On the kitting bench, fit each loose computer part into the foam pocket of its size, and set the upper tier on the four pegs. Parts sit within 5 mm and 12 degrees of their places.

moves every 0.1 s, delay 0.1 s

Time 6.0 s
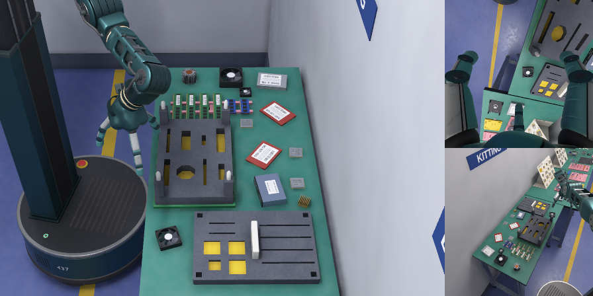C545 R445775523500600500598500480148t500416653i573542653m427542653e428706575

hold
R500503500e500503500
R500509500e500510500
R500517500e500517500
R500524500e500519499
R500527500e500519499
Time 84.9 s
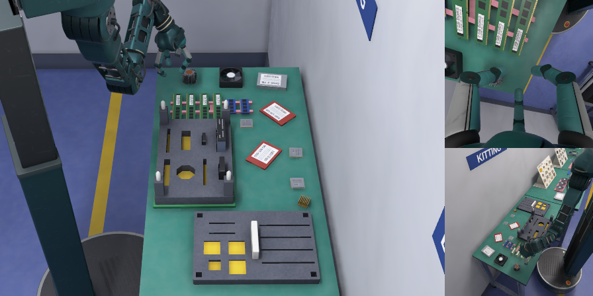C545 R460812651499600497402499518050t500467653i529517653m471517652e431777595

hold
R500500500
hold
hold
R518500493500498500500t500502499i498499499m502499499 B500500500
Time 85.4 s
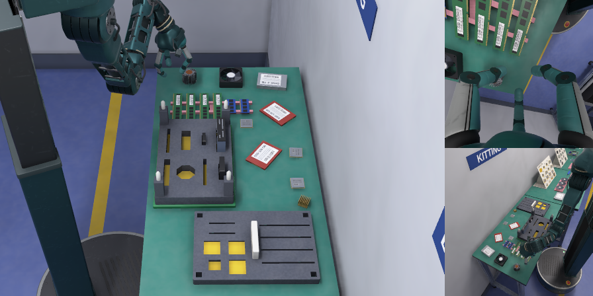C545 R460812650499600497402499518050t500467653i529517653m471517652e431777595

R537500487501497501500t500506498i494496498m506496498
R546500484501496502500t500501500i499499500m501499500
R548500483500495501500t500504499i495497499m504497499
R549500482500495500500t500499501i501500501m499501501
R548500483501496500500t500502499i497498499m503498499
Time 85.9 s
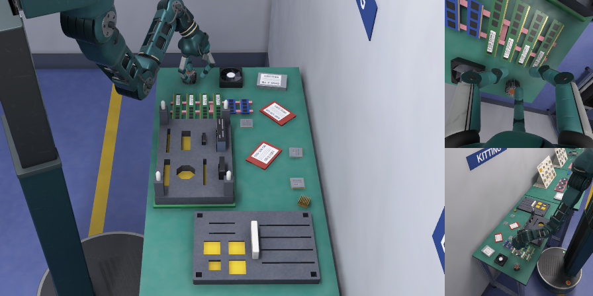C545 R484812642497600498401497511041t500471652i524514652m475514651e441777590

R548500483501496501500t500499501i502501501m498501501
R548500483501495501500
R548503483501495500500
R546508483501496500500
R539518486501496500500
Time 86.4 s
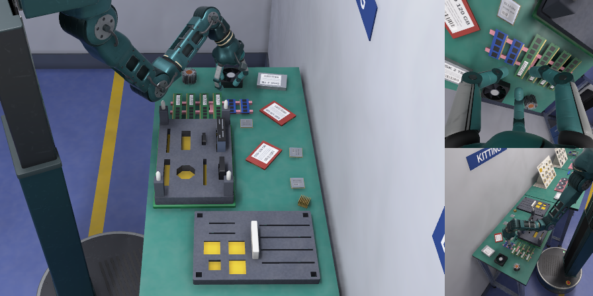C545 R510813633494600499400494502044t500470653i526515652m474515652e453775588

R531528489501496500500
R518529494501497500500
R506524498
R500514500
R499505500
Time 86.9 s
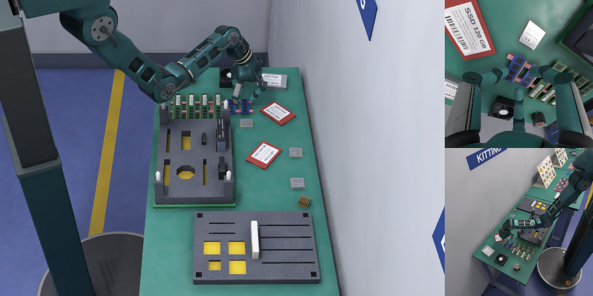C545 R518826630494600500400494498044t500470653i526515652m474515652e456774585

hold
hold
R500505502500499500500
R501509504
R501512504
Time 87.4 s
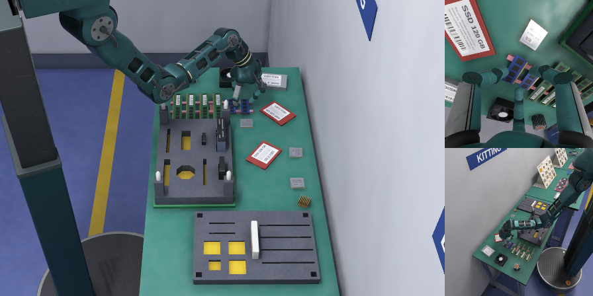C545 R518827631494600500400494497044t500470653i526515652m474515652e456775585

R500512502
R500509500
R500506499
hold
hold
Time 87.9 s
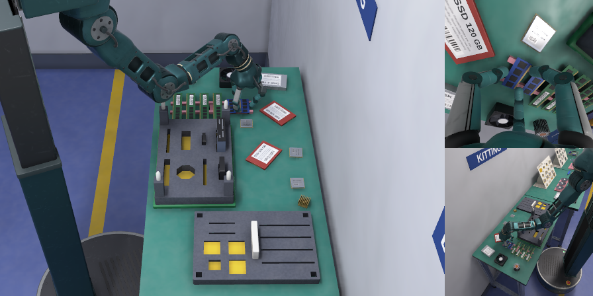C545 R518832631494600500400494497044t500470653i526515652m474515652e456774586

R500502500t500503500i498499500m502499500
Rt500505500i496498500m504498500
Rt500505500
Rt500505500m504497500
Ri496497500m505497500
Rt500501500
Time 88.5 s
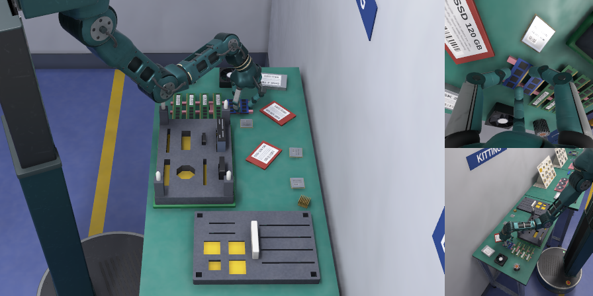C545 R518832631494600500400494497037t500476653i525514653m476514653e456774586

Ri495497500
Rt500504499i496497498m505497498
Rt500506498i494496497m506496497
R500502500
R500500500t500506498i494497498m506497498
R500499499
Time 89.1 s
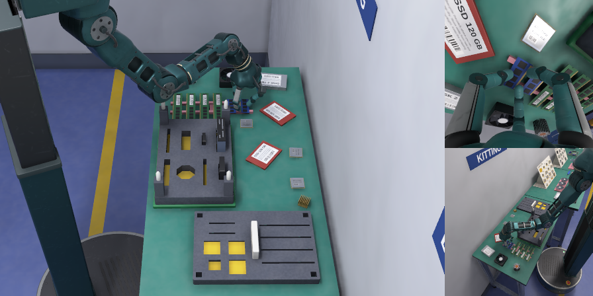C545 R518832632494600500400494497028t500480652i521512651m480512652e456774586

R500497499
R500494500
R500490500
R500486500
R500484500
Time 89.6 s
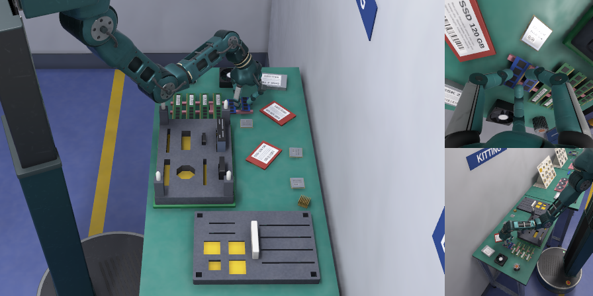C545 R518827631494600500400494497027t500479652i519511651m481511652e456774586

R500489500
hold
hold
R503481496500505500500
R505462490499511499500
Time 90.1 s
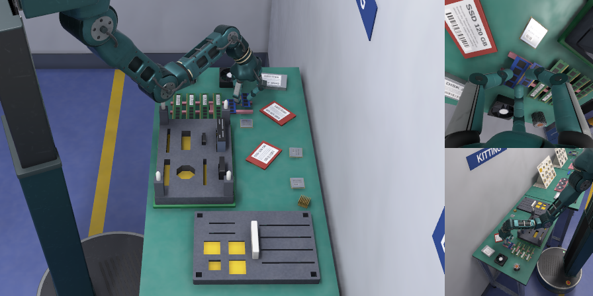C545 R519822631494600500400494500026t500479652i519511651m481511652e457774586

R504459479499515499500
R501467467500517500500
R499477458500518500500
R496485453499518500500
R494493452499518500500
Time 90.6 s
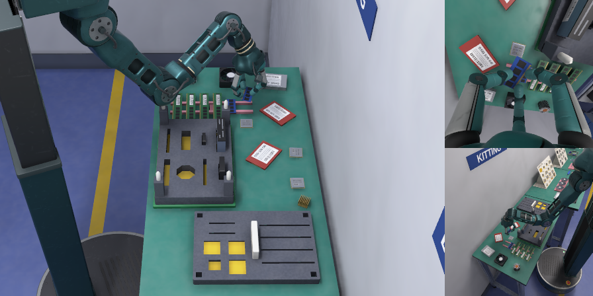C545 R519806613496600502405496530026t500479652i519511651m481511652e457776581

R493497451499518500500
R491499451499518500500
R489500452499518500500
R487501452500518501500
R486501452500518501500
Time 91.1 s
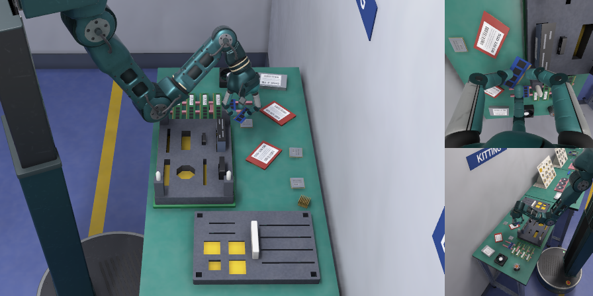C545 R514805587497600503420496560026t500479652i519511651m481511652e452781570

R485500453499518500500
R483500454499518500500
R480500454499518499500
R478500454499517497500
R476500454499516497500
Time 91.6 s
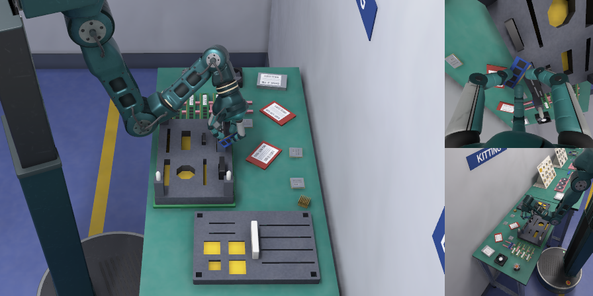C545 R504805561501600504445497583026t500479652i519511651m481511652e442785560

R475501454499517498500
R474503456499517499500
R474507459500517501500
R476512463501517503500
R478517468502517504500
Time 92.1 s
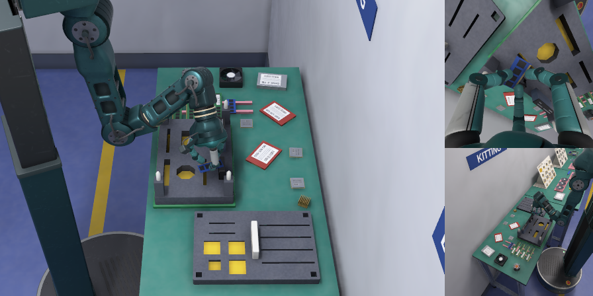C545 R491808538502600504474497596026t500479652i519511651m481511652e430787555

R481525475501517503500
R483531482500515502500
R489529491500510501500
R494522497500506500500
R498515499
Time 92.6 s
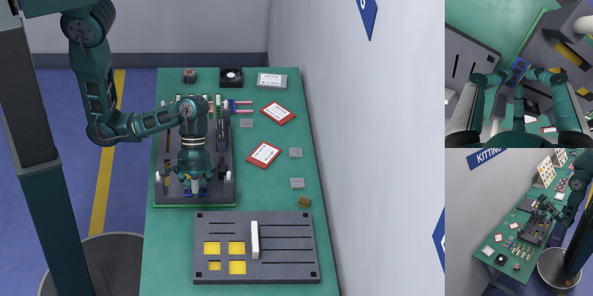C545 R483822530500600506497494600026t500479652i519511651m481511652e422787555

R500508500
R500504500t500500499i501501500m500500499
Rt500494500i505503501m495503500
Rt500490501i508505502m492505501
Rt500489502i508505502m492505502
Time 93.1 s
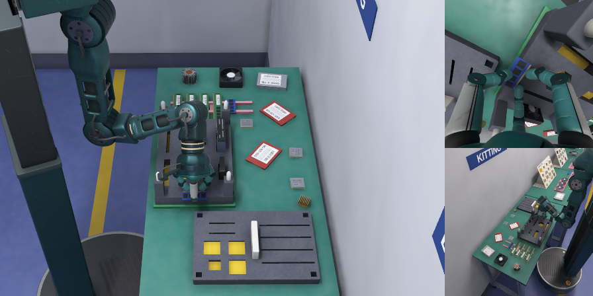C545 R483824530501600506497494600034t500475652i522513651m478513651e421787555

Rt500492501i507504501m494503501
Rt500498500i507504501
Ri507504502m497502501
hold
Rm498501501
Ri505503501
R500501501
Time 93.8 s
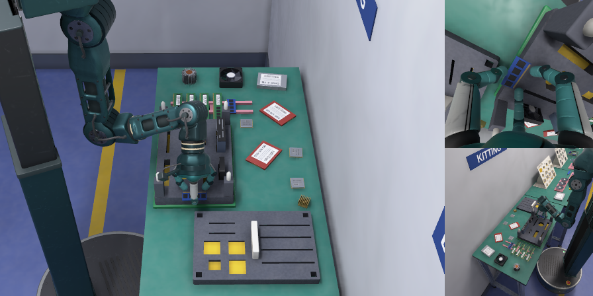C545 R483824530501600506497494600048t500468652i529516652m472516653e421787555

Ri504502501
R500500501501500500500t500503500i500500501m502499500
R500495499504500500500t500505500i496498500m505497500
R500490497509500500500t500505500
R500491495513500501500t500504500i495497500m504498500
R500495493515500501500t500501500i498499500m501499500
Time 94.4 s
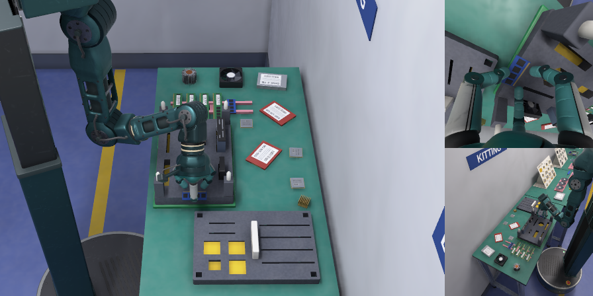C545 R483821530500599515497485599040t500473652i526515653m476514653e423787555

R500498492517500501500t500504499i495497498m505497498
R500500492517500500500t500501500i497498500m501500500
R500501492516500500500i498499500
R499503493516499500500t500498501
R499508494514499500500t500499500
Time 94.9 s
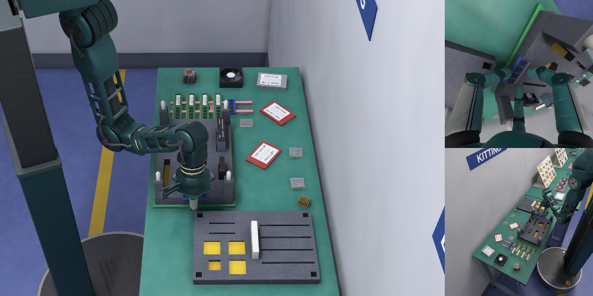C545 R483821526499588548497452588034t500475652i522513652m478512653e432786549

R500511496510500501500
R500510500506501501500
R500507504
R500504507
R499503508498500500500
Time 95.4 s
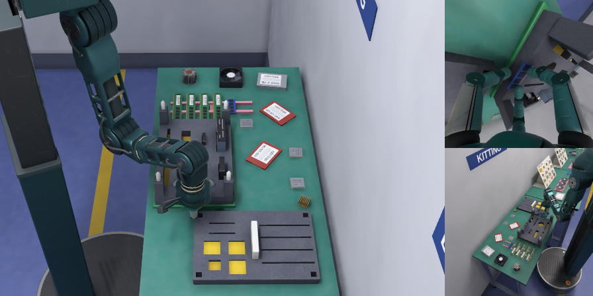C545 R483825527499582557498443582034t500475652i522513652m478513653e433786547

R500499507492500500500
R500495506487500500500
R500493506484500500500
R500493506484500500500
R500495506484500500500
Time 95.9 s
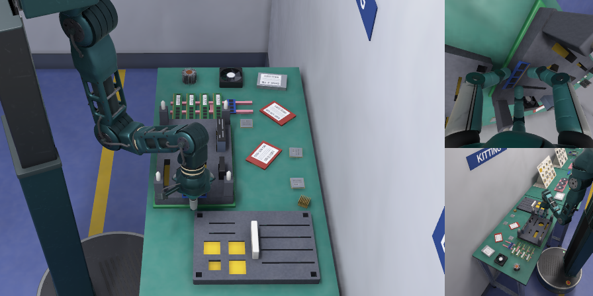C545 R483823529499592540498460592035t500475652i522513652m478513653e429787551

R500496506484500499500
R500497506485500499500
R499498507485500500500
R500499508484500500500
R500498507485500500500t500502500i498499500m503498500
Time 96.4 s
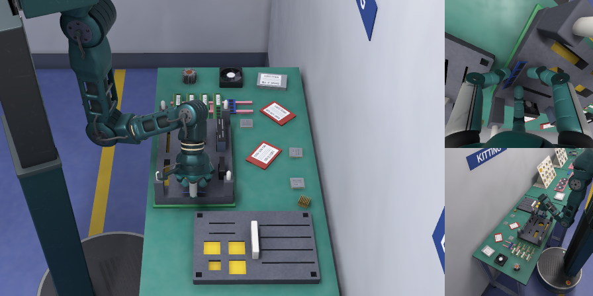C545 R482821532500600507498493600035t500475652i522513652m478513653e422787555

R500497504491500500500t500508500i493496500m508495500
R500497502t500502500i498499500m502499499
R500497500t500505498i494496497m506496497
R500496500t500503500i497498500m504498500
Rm503498501
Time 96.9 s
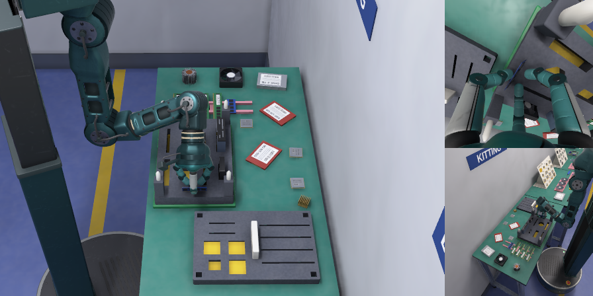C545 R482819533500600499498501600020t500481651i516509651m485509651e421787555

Rt500502501i498499501m502499501
Rt500499500i499500500m501500500
Rt500504499i495497498m505497498
Rt500502500i499499500m502499500
Rt500504500i497498500m504498500
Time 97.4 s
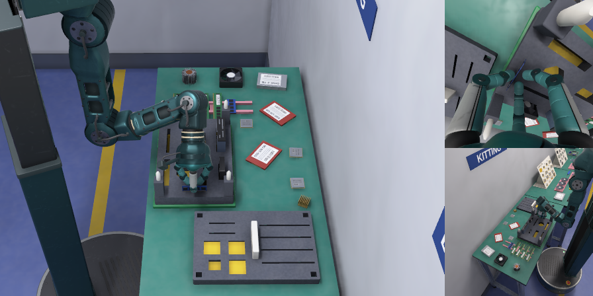C545 R482819533500600500498500600012t500485652i513507651m489507652e421787555

Rt500503501i498499501m503498501
Rt500504500i497498500m504498500
Rt500504500i496498500m504498500
Rt500501500i496498500m505497500
Ri496498500m500500499
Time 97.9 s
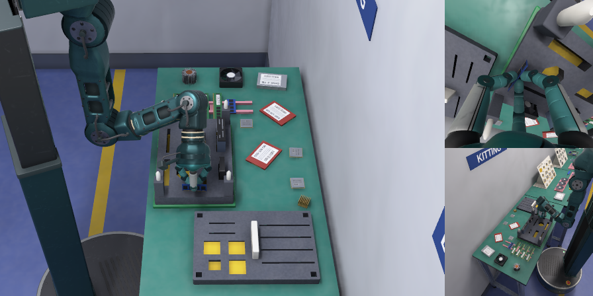C545 R482819533500600500498500600005t500488653i510506653m492505653e421787555

Ri496497500
Ri495497500
Rt500504498i496498497m505497498
Rt500508496i492496494m510494496
Rt500512494i489494491m514492492
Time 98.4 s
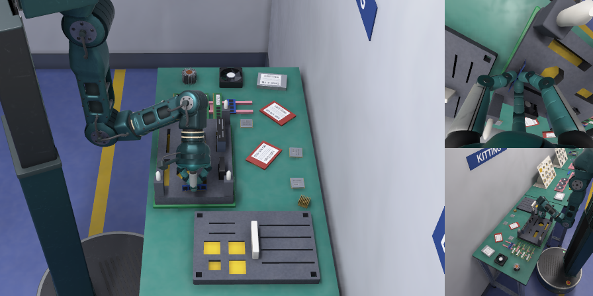C545 R482819533500600500498500600002t500488653i506504652m493504652e421787555

Rt500511495
R500499500
R500496500m512493493
R504488495500499499500
R511477487
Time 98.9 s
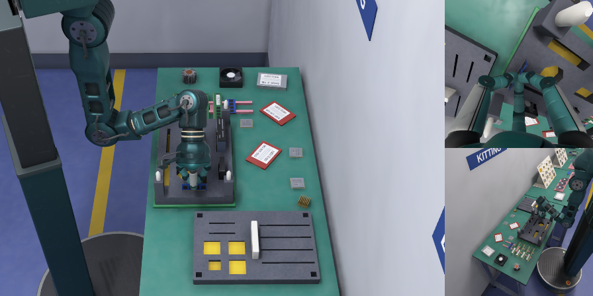C545 R483817532500600500497500600000t500489652i506503651m494503652e423787555

R520477476
R529487466500501501500
R534500461500502501500
R534511462
R525519471
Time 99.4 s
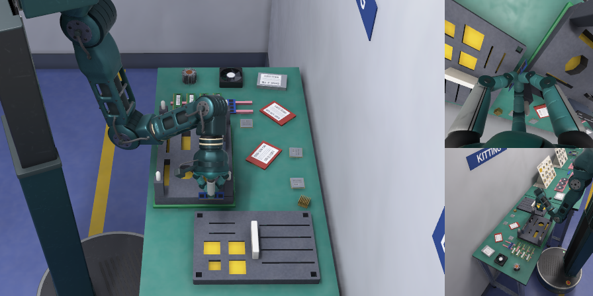C545 R498813515499600500499500600000t500490652i506503651m494503652e442785549

R513524484
R505521495
R501511500
hold
hold
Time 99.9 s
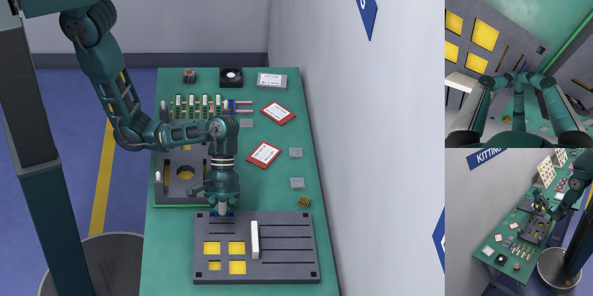C545 R502821511500600500499500600000t500490652i506503651m494503652e443785548

hold
R500501499499500500500
R500502498498500500500
R500504497497500499500
R500504497
